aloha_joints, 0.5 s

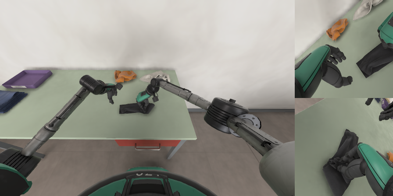R joints 61 12 -73 56 85 -61 -57, 512 26 831, -1 -10 -99, 0 99 -10, 1, tips 19 37 125, 22 55 127, 3 51 125, -13 49 122, -29 51 110. L joints 23 38 -26 113 25 -80 35, 500 206 938, -1 0 -100, -100 0 1, 52, tips 15 -13 124, 21 -80 125, 4 -81 125, -13 -81 121, -28 -83 110. Torso joints 333. Base. Head 0 46. Camera 100 0 1388, 66 0 -75, 0 -100 0
[0.402, 0.665, -0.458, 1.968, 0.428, -1.394, 0.603, 0.55, 0.015, -0.013, 0.124, 0.021, -0.080, 0.125, 0.004, -0.081, 0.125, -0.013, -0.081, 0.121, -0.028, -0.083, 0.110, 1.057, 0.207, -1.280, 0.974, 1.489, -1.064, -0.995, 0.01, 0.019, 0.037, 0.125, 0.022, 0.055, 0.127, 0.003, 0.051, 0.125, -0.013, 0.049, 0.122, -0.029, 0.051, 0.110, 0.333, 0.000, 0.000, 0.000, -0.001, 0.799]

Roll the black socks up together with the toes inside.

[0.402, 0.665, -0.458, 1.968, 0.428, -1.394, 0.603, 0.55, 0.015, -0.012, 0.124, 0.021, -0.080, 0.125, 0.004, -0.081, 0.125, -0.013, -0.081, 0.122, -0.028, -0.083, 0.110, 1.022, 0.218, -1.230, 0.973, 1.540, -1.037, -1.065, 0.56, 0.015, 0.013, 0.124, 0.021, 0.081, 0.125, 0.004, 0.081, 0.125, -0.013, 0.081, 0.121, -0.027, 0.083, 0.109, 0.333, 0.000, 0.000, 0.000, 0.000, 0.799]
